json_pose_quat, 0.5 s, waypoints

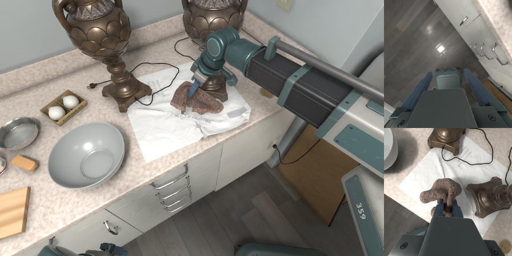R 542 -587 177, 36 -18 -91, -45 -90 0, 18. L 655 -43 156, 0 0 -100, 0 -100 0, 80. Camera 471 -76 703, 9 -56 -83, -99 -10 -4
{"right": {"position": [0.542, -0.587, 0.177], "rotation": [0.049, 0.952, -0.223, 0.202], "gripper": 0.018}, "left": {"position": [0.655, -0.043, 0.156], "rotation": [0.001, -1.000, 0.000, 0.001], "gripper": 0.080}}

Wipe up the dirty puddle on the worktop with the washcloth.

{"right": {"position": [0.486, -0.566, 0.177], "rotation": [0.054, 0.945, -0.253, 0.200], "gripper": 0.010}, "left": {"rotation": [0.000, -1.000, 0.000, 0.000]}}
